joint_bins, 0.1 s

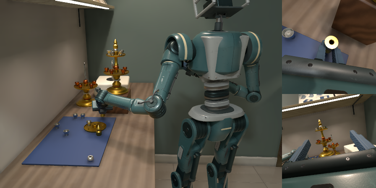R joints 2 24 -53 133 -18 -3 -146, 305 75 306, 46 80 38, 87 -50 1, 110. L joints -39 29 52 99 -95 59 -56, 277 562 51, 74 -11 -67, -15 -99 0, 17. Torso joints 496. Base. Camera -1003 775 577, 90 -32 -31, -33 -94 0

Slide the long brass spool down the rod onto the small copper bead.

128 128 128 128 128 128 128 255 131 138 130 126 128 131 136 20 128 128 128 128
